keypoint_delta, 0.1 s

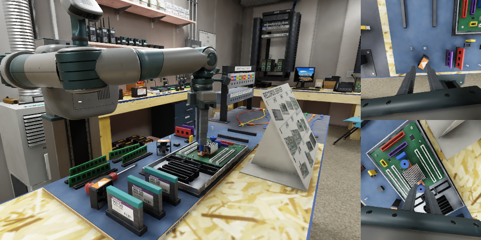R 70 237 673, 0 100 0, 22 0 -97, 23. L 99 208 1055, 0 100 0, -50 0 -87, 32. Camera 325, 0 24 97, 100 0 0

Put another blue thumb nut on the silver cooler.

R500508500508500478493500522 L500500500500500500500500500
